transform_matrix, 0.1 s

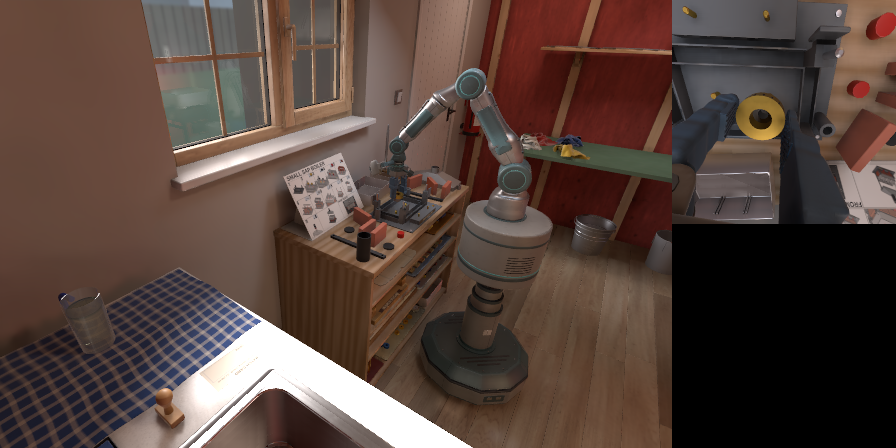R 260 437 111, 0 1 -100, -57 82 1, 55. Base. Camera -1305 830 822, 88 -6 -48, -7 -100 1
matrix: -0.823 -0.568 -0.003 0.260 -0.568 0.823 0.011 0.437 -0.004 0.010 -1.000 0.111; gripper: 0.055
base: 0.000 0.000 0.000

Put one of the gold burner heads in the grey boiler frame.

matrix: -0.822 -0.569 0.003 0.262 -0.569 0.822 0.006 0.436 -0.006 0.003 -1.000 0.079; gripper: 0.045
base: 0.000 0.000 -0.001
